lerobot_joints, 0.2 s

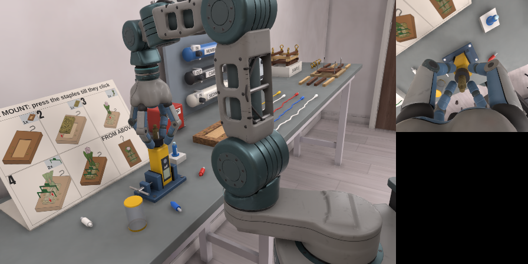R joints 21 27 -4 108 0 76 155, 418 -288 1010, 0 1 -100, -92 39 0, 43, tips 0 -31 157, 31 0 158, 0 31 157, -32 0 158. Torso joints 531. Base. Camera 319 444 1307, -2 -93 -37, -100 5 -7
{"j1.pos": 21.2, "j2.pos": 27.3, "j3.pos": -3.6, "j4.pos": 107.6, "j5.pos": -0.5, "j6.pos": 76.2, "j7.pos": 154.8, "grip.pos": 27, "thumb_x.pos": 0.0, "thumb_y.pos": -31.1, "thumb_z.pos": 157.5, "index_x.pos": 31.1, "index_y.pos": 0.0, "index_z.pos": 157.8, "middle_x.pos": 0.0, "middle_y.pos": 31.4, "middle_z.pos": 157.3, "ring_x.pos": -31.7, "ring_y.pos": 0.0, "ring_z.pos": 157.6, "t1.pos": 531.0, "forward.pos": 0.0, "left.pos": 0.0, "turn_left.pos": 0.0}

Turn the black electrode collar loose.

{"j1.pos": 21.0, "j2.pos": 27.6, "j3.pos": -3.5, "j4.pos": 107.6, "j5.pos": -0.5, "j6.pos": 76.2, "j7.pos": 156.2, "grip.pos": 21, "thumb_x.pos": 0.0, "thumb_y.pos": -26.1, "thumb_z.pos": 157.5, "index_x.pos": 25.1, "index_y.pos": 0.0, "index_z.pos": 157.8, "middle_x.pos": 0.0, "middle_y.pos": 26.4, "middle_z.pos": 157.3, "ring_x.pos": -26.7, "ring_y.pos": 0.0, "ring_z.pos": 157.6, "t1.pos": 531.0, "forward.pos": 0.0, "left.pos": 0.0, "turn_left.pos": 0.0}
